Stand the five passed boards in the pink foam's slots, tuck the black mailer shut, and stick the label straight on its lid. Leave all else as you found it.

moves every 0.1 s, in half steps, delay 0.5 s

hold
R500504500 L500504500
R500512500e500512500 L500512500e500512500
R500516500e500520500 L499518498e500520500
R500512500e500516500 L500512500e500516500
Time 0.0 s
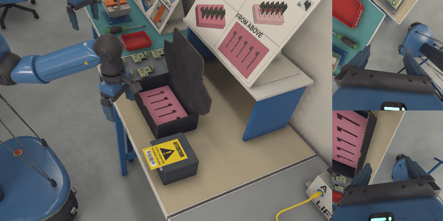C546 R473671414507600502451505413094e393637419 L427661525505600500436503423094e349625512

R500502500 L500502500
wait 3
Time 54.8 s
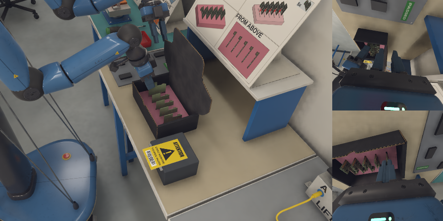C546 R496679452527595512461499592003e411641408 L505657490524582448591499540024e415634510

R500502500499498498500
R499506498
R497508499
R498510501
R498510501498500501500
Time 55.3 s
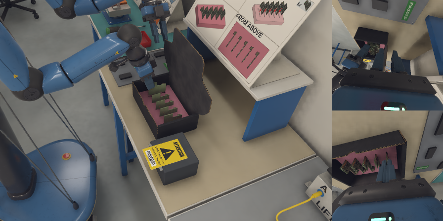C546 R496679452527595512461499592003e411641408 L505657490524582448591499541024e416634510

R500510500
R500510500
R500508500
R499508498
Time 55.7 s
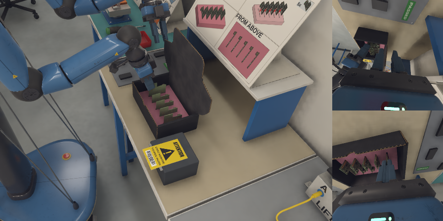C546 R496680452528595512460500592003e410641408 L505657490524582448591499541024e416634510

R499510498
R498510501
R498508501
R500504500
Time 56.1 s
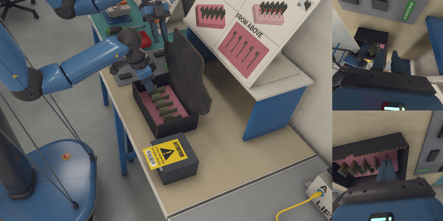C546 R496683452528595511460501592003e410641408 L505657490524582448591499541024e416634510

hold
hold
R500502500500500500514
R500502500500500500509
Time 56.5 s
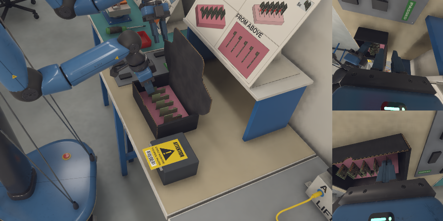C546 R496685452528595511461501592003e410641408 L505657490524582448591499541024e416634510

hold
hold
hold
R500498500
hold
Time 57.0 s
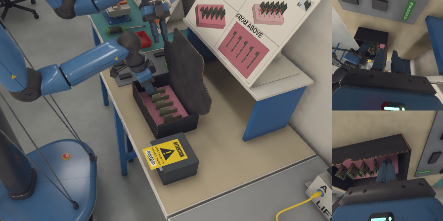C546 R496685452528595512460500592003e409641407 L505657490524582448591499541024e416634510

hold
R500494500
R500486500
R499476494500498500500
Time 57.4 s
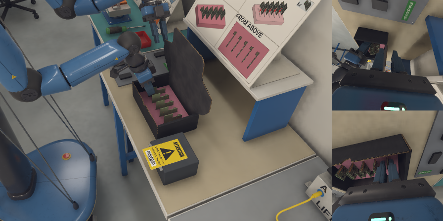C546 R496685452528595512460501592012e410641407 L505657490524582448591499541024e416634510

R502468486498494501500
R504470469496486504512
R511474450494476505500
R520480432493466508500
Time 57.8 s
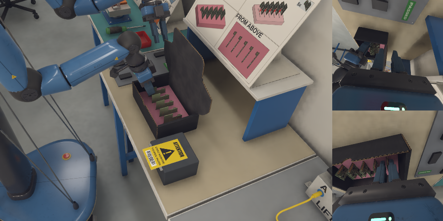C546 R496684452528595512460501592012e410641408 L505657490524582448591499541024e416634510

R527488420492458511500
R534492416492452511500
R538490416494448510500
R542486419497448508500
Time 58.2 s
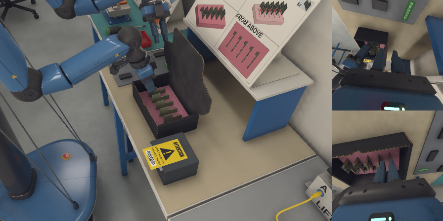C546 R496678447525596512453502588012e412641407 L505657491524582448591499541024e416634510

R544480422501446506500
R546474426504446507500
R549470428505446506500
R551466432508444503500
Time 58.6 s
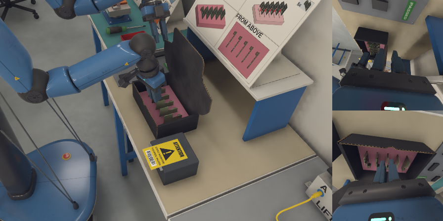C546 R503675429514598513426501567020e421638404 L505657490524582448591499541024e416634510

R554460437512442501500
R555454444515444499500
R557450453519444497500
R561454470518450496500
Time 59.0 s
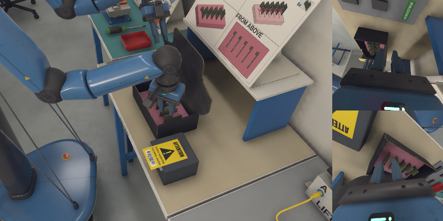C546 R513670412502598518405496532024e437631398 L505657490524582448591499541024e416634510

R565462487515460495500
R561476505511472495500
R555488517505484497500
R543496523504492498500
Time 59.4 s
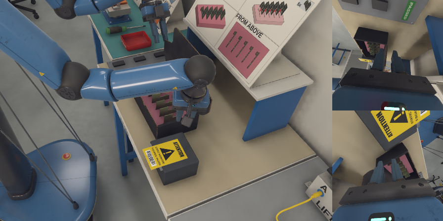C546 R525661398491596527401494488024e455618390 L505657490524582448591499541024e416634510

R530498519501498497500
R516502510
R506500504
hold
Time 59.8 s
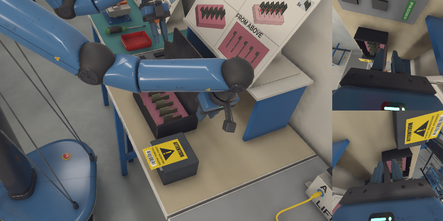C546 R539654397485593534408500461024e470597387 L505657490524582448591499541024e416634510

hold
hold
R495504512 L504502491
R489508523 L509504478
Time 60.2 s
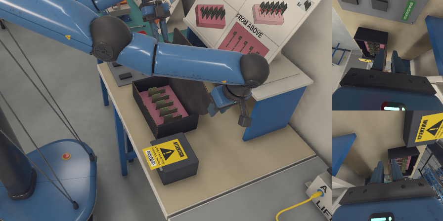C546 R545654400485593535409501459024e475588388 L505657491524582448591499541024e416634510

R483510533498500501500 L514508466
R481512538 L518510460498498501500
R482512536 L514510466
R487508527 L510506475500500500500
